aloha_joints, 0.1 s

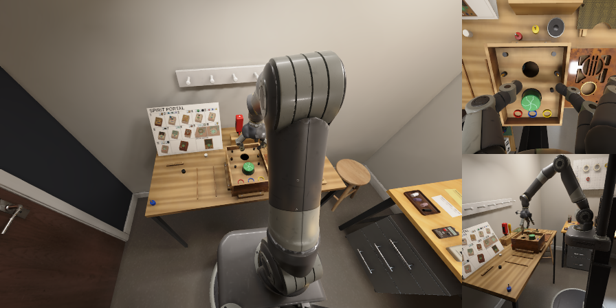R joints -14 21 -18 111 -5 52 68, 572 -8 189, 8 0 -100, -1 -100 0, 66, tips 0 -46 176, 30 125 157, 0 44 178, -30 125 157. Torso joints 859. Base. Head -5 50. Camera 16 150 823, 63 -6 -77, -9 -100 0
[-0.244, 0.365, -0.308, 1.941, -0.079, 0.911, 1.185, 0.43, 0.000, -0.046, 0.176, 0.030, 0.125, 0.157, 0.000, 0.044, 0.178, -0.030, 0.125, 0.157, 0.859, 0.000, 0.000, 0.000, -0.093, 0.881]

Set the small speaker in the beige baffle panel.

[-0.144, 0.450, -0.257, 1.786, -0.040, 0.959, 0.972, 0.44, 0.000, -0.046, 0.176, 0.030, 0.126, 0.156, 0.000, 0.043, 0.178, -0.030, 0.125, 0.156, 0.859, 0.000, 0.000, 0.000, -0.094, 0.881]
